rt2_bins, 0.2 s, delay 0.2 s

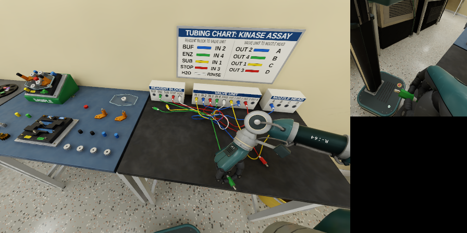R 237 -230 57, -42 -7 -91, -3 100 -6, 0, tips 18 36 106, 19 57 106, 6 45 63, -10 43 56, -22 42 51. Base. Head -12 46. Camera 132 -21 532, 68 -14 -72, -20 -98 0

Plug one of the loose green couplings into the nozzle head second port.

0 126 128 128 128 128 128 255 128 128 128 128 128 128 128 128 128 128 128 128 128 128 128 128 128 128 128 128
